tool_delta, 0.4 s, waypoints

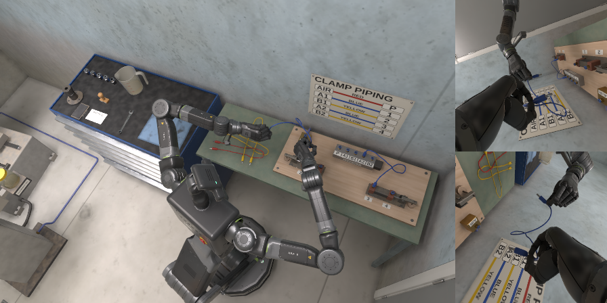R 150 1297 703, 56 33 76, -80 -3 60, 0, tips 18 38 107, 19 52 109, 6 44 70, -10 40 63, -21 40 56. L -22 1297 787, 81 33 48, -54 14 83, 0, tips 17 -42 107, 19 -54 109, 6 -46 63, -10 -43 55, -22 -42 51. Base. Camera 1594, -15 87 46, 99 16 0

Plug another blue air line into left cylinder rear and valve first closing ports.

R503446575501499501501t500505497i501494496m500500500r500500500l500500500 L513427570501500499500t504477483i505521484m500500499r500501500l501500500 B500500500
